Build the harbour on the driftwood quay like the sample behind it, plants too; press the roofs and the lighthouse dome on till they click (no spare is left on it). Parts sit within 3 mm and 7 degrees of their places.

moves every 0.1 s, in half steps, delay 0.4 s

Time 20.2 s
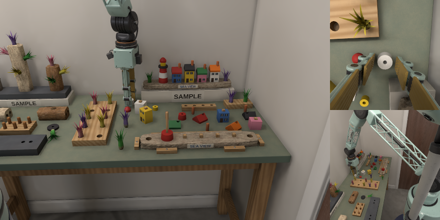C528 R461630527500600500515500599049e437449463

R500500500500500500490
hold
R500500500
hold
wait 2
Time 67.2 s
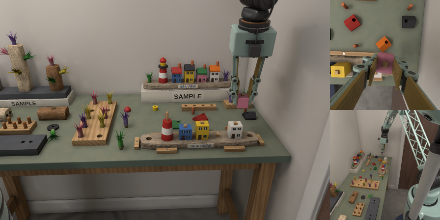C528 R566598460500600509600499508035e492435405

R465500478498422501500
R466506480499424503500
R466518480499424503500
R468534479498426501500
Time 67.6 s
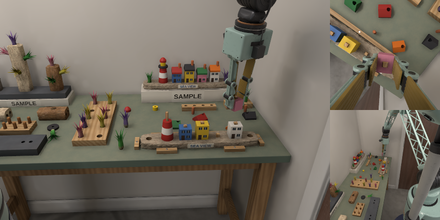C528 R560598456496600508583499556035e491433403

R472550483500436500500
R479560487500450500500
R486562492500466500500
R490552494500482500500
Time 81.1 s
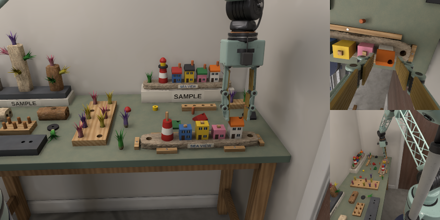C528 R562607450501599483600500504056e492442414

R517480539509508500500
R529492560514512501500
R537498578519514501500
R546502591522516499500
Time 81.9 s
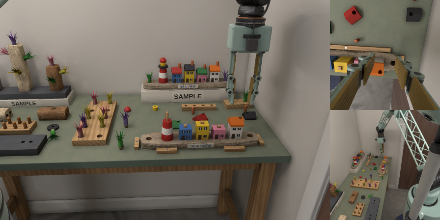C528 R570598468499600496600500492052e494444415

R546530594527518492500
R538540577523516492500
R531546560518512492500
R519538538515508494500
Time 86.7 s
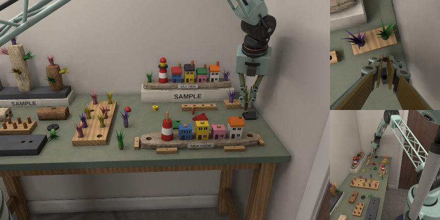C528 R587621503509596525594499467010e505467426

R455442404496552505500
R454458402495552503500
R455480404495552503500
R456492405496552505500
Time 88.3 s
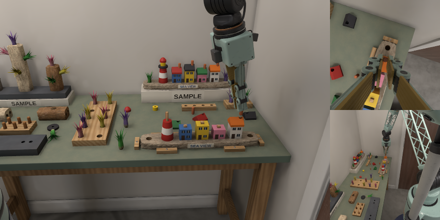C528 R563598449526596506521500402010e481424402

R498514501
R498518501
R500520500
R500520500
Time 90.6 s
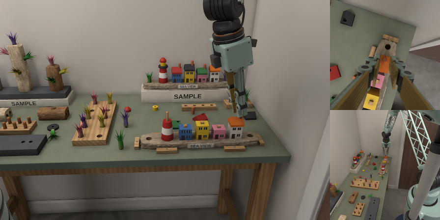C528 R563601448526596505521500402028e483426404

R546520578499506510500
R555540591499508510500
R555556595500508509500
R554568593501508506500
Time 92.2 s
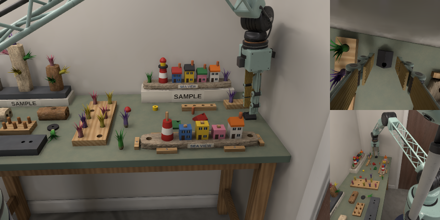C528 R588622494508600500508499400055e504474432

R500510500
R500518500
R500524500
R500528500
R500528500
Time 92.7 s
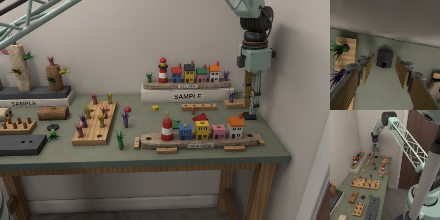C528 R588622494509600501508500400055e504473431

R500520500
R500512500
hold
R500502500
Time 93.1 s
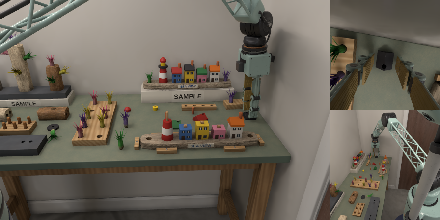C528 R588627494508600501508500400055e505476432

hold
hold
R500500500502500499460
R500500500502500499460
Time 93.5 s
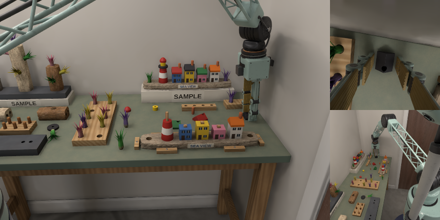C528 R588630494509600501508500400056e506478433

R500500500500500500460
R501500502500500500460
R500500500500500500490
R500500500500500500490
R502500499500500500490
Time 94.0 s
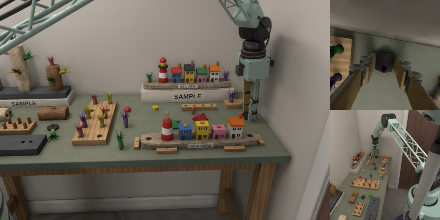C528 R588630494509600501508501400043e506477433

hold
R500500500
hold
hold
hold
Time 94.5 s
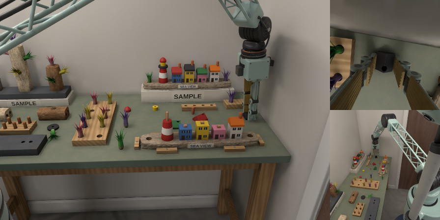C528 R588630494509600501508501400043e506477433

hold
R500492500
R499480498500498500500
R492460493500490500500
R484444488500478500500
R475426480498460501500
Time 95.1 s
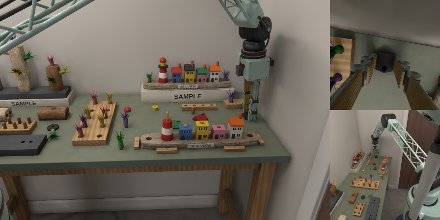C528 R588630494509600501508501400043e506477433

R468418472498446501500
R460426465497436504500
R457442464497430504500
R455464465497428504500
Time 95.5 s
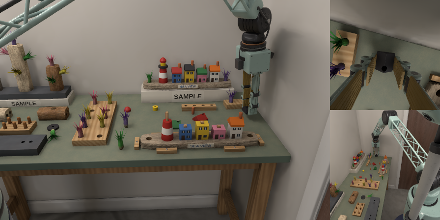C528 R585619491510599503525501403043e502466429

R454476464497430504500
R454488464497430504500
R457496464497430504500
R456500463497428504500
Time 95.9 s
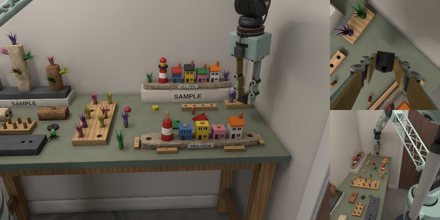C528 R578606485508599507564500423043e497453422

R454502464499428503500
R454502464498428501500
R454500464498428501500
R453498462497426502500
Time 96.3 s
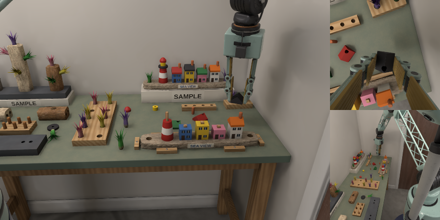C528 R568604477504600509594499467043e493444416

R452500460497424504500
R452500460497424504500
R452500460497422502500
R452502458497422502500
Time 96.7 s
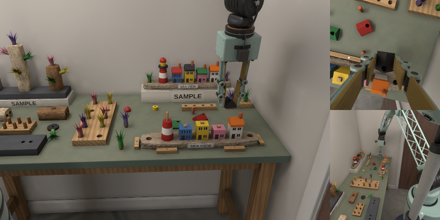C528 R557604468499600509596498528043e490437411

R452500458498422501500
R452500460498424501500
R454500464497426502500
R459500468497432502500
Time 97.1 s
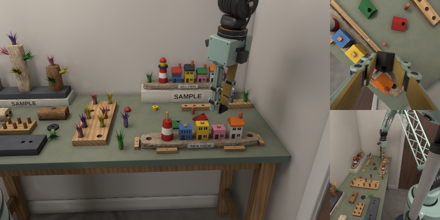C528 R546604459494600506564499577043e487432408

R467502473497448502500
R478506480499464503500
R487514489499480503500
R495514496498490501500
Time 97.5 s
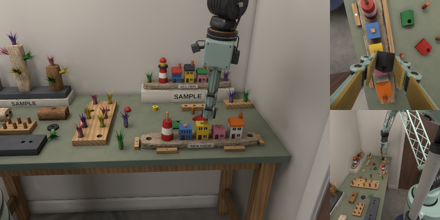C528 R537604451493600502514499599043e483428406

hold
R500502500
hold
hold
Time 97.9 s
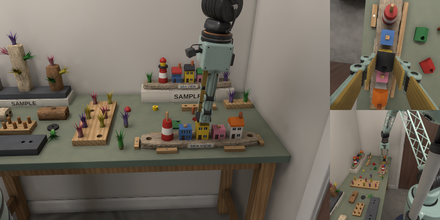C528 R533606448492600500497500600043e482427406

R500500500500502500500
R500498500
R500496500
R500494500
hold
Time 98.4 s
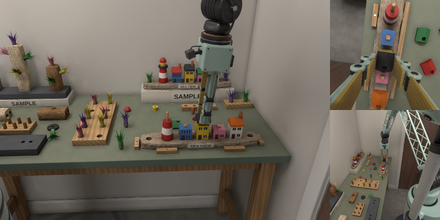C528 R533607448492600499496500600043e483428407

hold
hold
R500502500502500499500
R501506502
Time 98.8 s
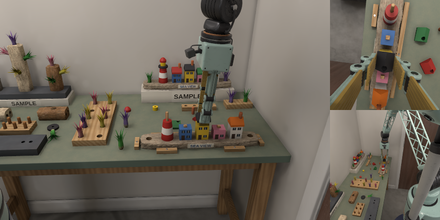C528 R533606448492600500496500600043e482428406

R501510502
R500514500
R500512500
R502506499
hold
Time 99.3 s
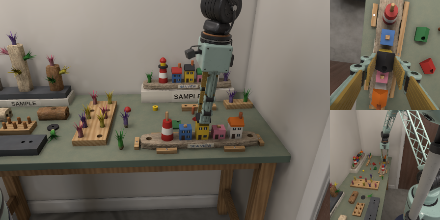C528 R534607448492600500496499600043e483428406

R500506500
hold
hold
R500508500
R500510500
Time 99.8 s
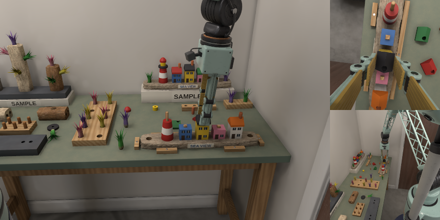C528 R533608448492600500496499600043e484429407

R500514500
R500520500
R500522500
R500522500
R500522500
R500520500
R500512500
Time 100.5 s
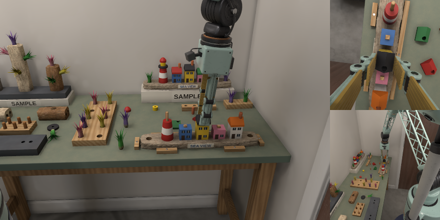C528 R534608448492600500496499600043e484429407

R500506500
R500498500
R500492500
R500490500
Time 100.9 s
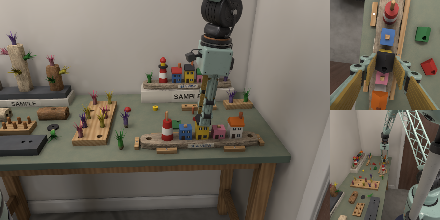C528 R534609448492600500496499600043e484429407

R500492500
hold
hold
hold
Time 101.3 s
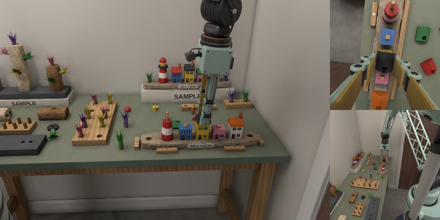C528 R534608448492600500496499600043e483429407

R500504500
R500506500
R500506500
R500504500
hold
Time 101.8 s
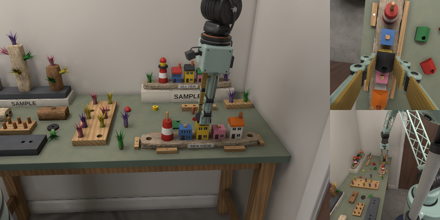C528 R534607448492600500496499600043e483428407

hold
hold
R500500500500500500511
hold
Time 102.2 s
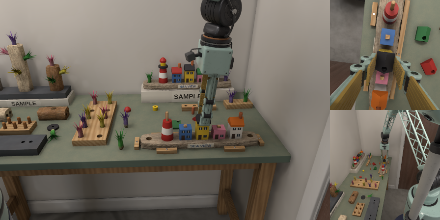C528 R534609448492600500496499600043e484429407

hold
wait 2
R500494500
R500488500
R500478500
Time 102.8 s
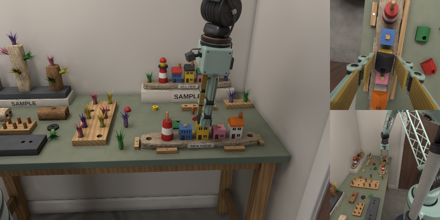C528 R534609448492600500496499600054e484429407

R500474500
R500476500
R500484500499500498500
R498492501500500491500
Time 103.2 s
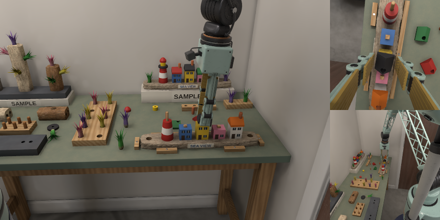C528 R534607448492600500496499600054e483428407

R496498500499500487500
R497500502499500489500
R500502500500500496500
R500500500
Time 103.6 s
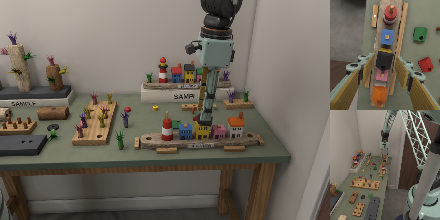C528 R534602448493600500496499600054e480425405

hold
R501500502500500500460
R502500499500500500460
R500500500500500500460
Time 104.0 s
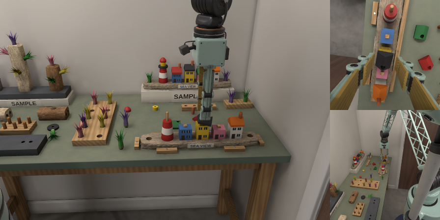C528 R533602448500600500496500600054e477423405

hold
R500500500500500500460
R500500500500500500469
hold
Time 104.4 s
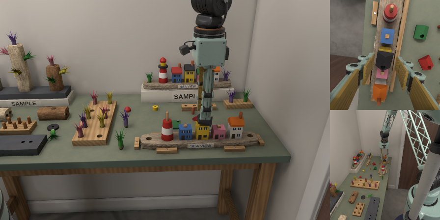C528 R533602448500600500496500600054e477423405

hold
hold
hold
hold
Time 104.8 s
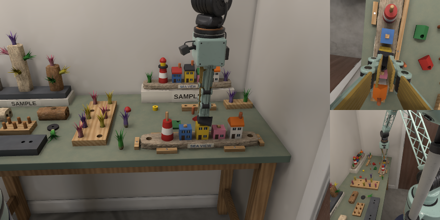C528 R533602448500600500496500600010e477423405

hold
R502506499
R502510499
R500514500
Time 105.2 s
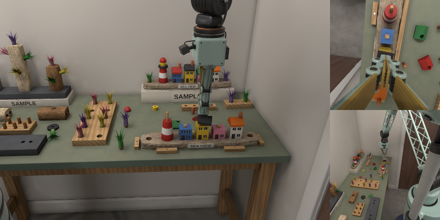C528 R533602448500600500496500600000e477423405

R500518500
R500518500
R500512500
hold
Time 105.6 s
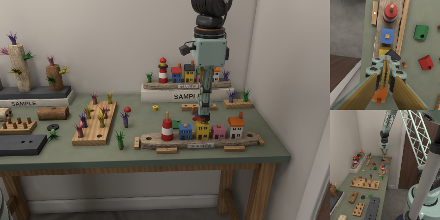C528 R533603448500600500496500600000e478424406

hold
R500500500
R500500500500500500540
R502492499500500504540
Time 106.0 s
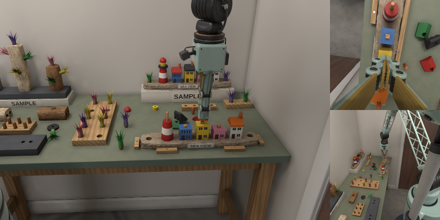C528 R533606448500600500496500600000e479425407

R502484499500500509540
R502480499499500510540
R501484502499500510535
hold
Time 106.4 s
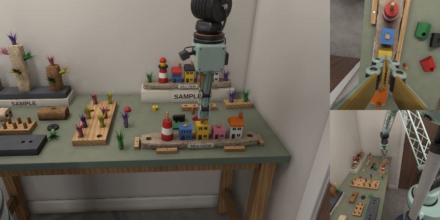C528 R533606448500600500496500600000e479425407

R500506500
R500516500
R500524500
R500526500
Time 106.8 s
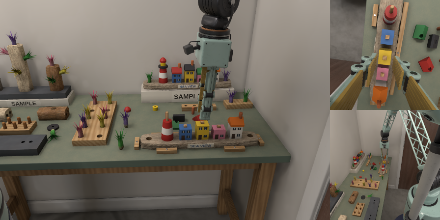C528 R533602448494600500496500600048e480425405

R500524500
R500520500
R500512500
hold
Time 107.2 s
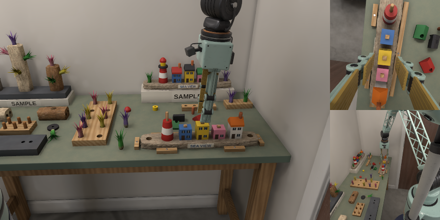C528 R534605448493600500496500600054e482427406

hold
hold
R499500498500500500460
R500500500500500500460
